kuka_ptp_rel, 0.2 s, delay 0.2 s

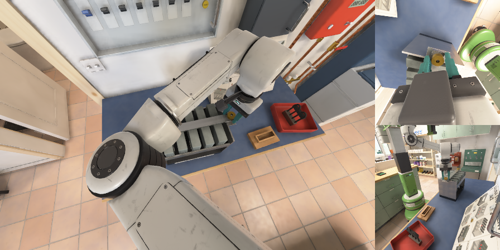R joints -63 70 88 110 -72 -98 2, 730 39 239, 0 0 -100, -75 -66 0, 37. Torso joints 532. Camera 502 197 649, 41 1 -91, 3 -100 0

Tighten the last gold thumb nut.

PTP_REL {A1 -0.15, A2 -3.21, A3 -2.26, A4 0.53, A5 2.81, A6 -2.86, A7 -23.79}
SET_torso({t1 2.1})
